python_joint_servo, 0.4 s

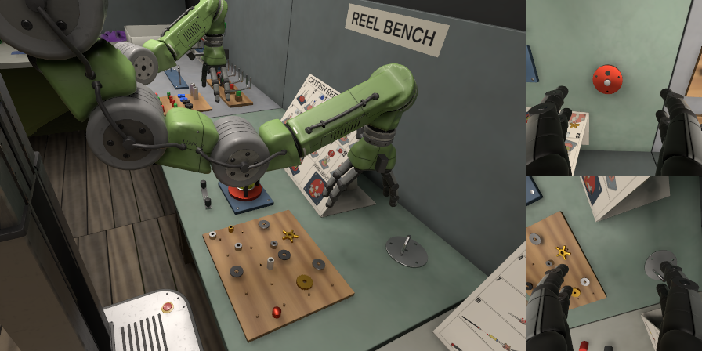R joints 6 18 37 58 119 149 133, 588 -249 150, 0 0 -100, 94 -34 0, 126, tips 18 -74 147, 18 74 147, -18 74 147, -18 -74 147. L joints 26 -18 82 54 108 162 -8, 446 371 199, 0 0 -100, -1 100 0, 126, tips 18 74 147, 18 -74 147, -18 -74 147, -18 74 147. Torso joints 776. Base. Camera 129 -649 588, 38 73 -57, 90 -42 6
right.servo_j([0.100, 0.322, 0.638, 1.019, 2.077, 2.604, 2.325])
right.gripper.move(0.126)
right.move_thumb(0.018, -0.074, 0.147)
right.move_index(0.018, 0.074, 0.147)
right.move_middle(-0.018, 0.074, 0.147)
right.move_ring(-0.018, -0.074, 0.147)
left.servo_j([0.453, -0.318, 1.432, 0.944, 1.877, 2.833, -0.137])
left.gripper.move(0.126)
left.move_thumb(0.018, 0.074, 0.147)
left.move_index(0.018, -0.074, 0.147)
left.move_middle(-0.018, -0.074, 0.147)
left.move_ring(-0.018, 0.074, 0.147)
torso.move(0.776)
base.move(0.000, 0.000, 0.000)

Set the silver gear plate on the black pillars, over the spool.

right.servo_j([0.098, 0.305, 0.656, 1.026, 2.065, 2.617, 2.316])
left.servo_j([0.460, -0.331, 1.442, 0.950, 1.879, 2.834, -0.144])
base.move(0.058, -0.056, 0.000)
